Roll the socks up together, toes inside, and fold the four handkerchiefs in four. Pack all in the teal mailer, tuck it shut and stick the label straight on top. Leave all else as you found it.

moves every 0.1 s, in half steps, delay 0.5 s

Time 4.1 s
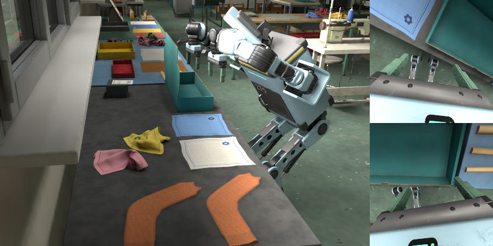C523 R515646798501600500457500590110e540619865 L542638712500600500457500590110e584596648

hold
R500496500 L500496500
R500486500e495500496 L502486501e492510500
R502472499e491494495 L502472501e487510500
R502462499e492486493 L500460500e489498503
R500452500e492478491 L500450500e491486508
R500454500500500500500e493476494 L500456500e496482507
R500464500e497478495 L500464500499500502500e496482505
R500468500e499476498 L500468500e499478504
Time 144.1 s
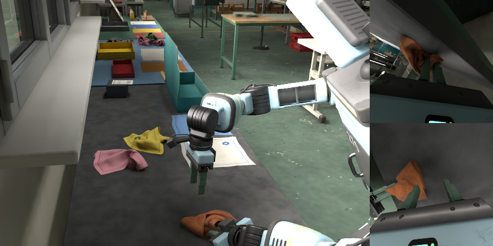C523 R513657495494599488475510596060e564611563 L524673460462550578421525445008e589610365

R508452529482526505500
R519450526482526505500
R524450524482526505500
R524450524482528505500e519492549
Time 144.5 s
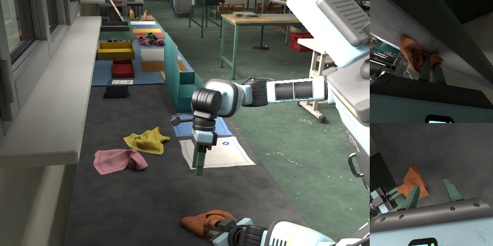C523 R513647502488597478492521597060e565610573 L524673460462550578421525445008e589610365

R524450524482528505500
R524448524484526506500
R524450526484526504500
R524448526482526505500
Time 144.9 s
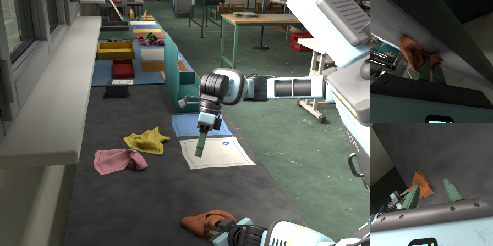C523 R516635509477592468512535593060e569610588 L524673460462550578421525445008e589610365

R524450526482526505500
R524450526482526505500
R524448526482526505500
R524448526484526506500
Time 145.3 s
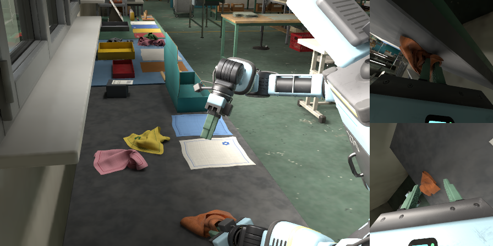C523 R520626514467587463527546585060e572609595 L524673460462550578421525445008e589610365

R523450528484526506500
R523450528482528505500e519480528
R525448528482528505500
R526448526482526505500
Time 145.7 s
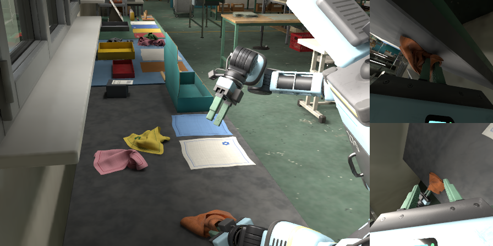C523 R526615520456580460540558571060e577608603 L524673460462550578421525445008e589610365

R526448526482526505500
R522452525484524504500
R514470517491514504500
R505492506498506501500
